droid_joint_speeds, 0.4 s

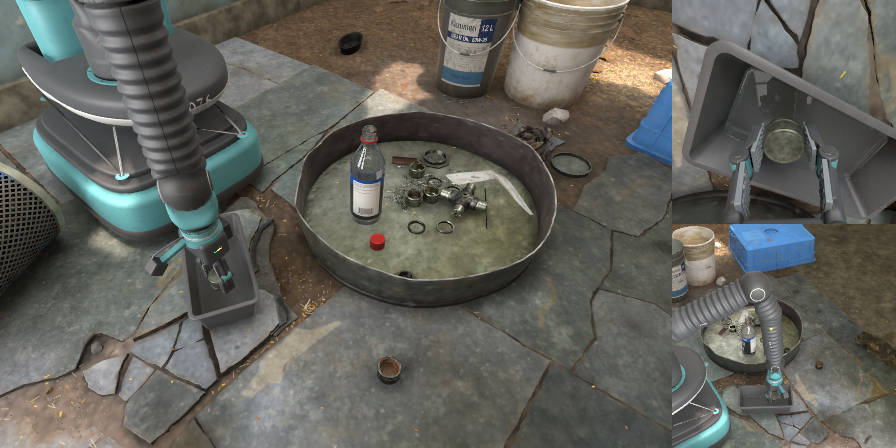R joints 20 59 117 10 5 60, 477 -149 81, 0 -1 -100, -100 1 0, 41. Torso joints 39. Camera 978 -362 725, -47 52 -72, 76 65 -2

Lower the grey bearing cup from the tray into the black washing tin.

[-0.01, 0.20, -0.14, -0.06, -0.05, 0.04, 0.70, 0.000]
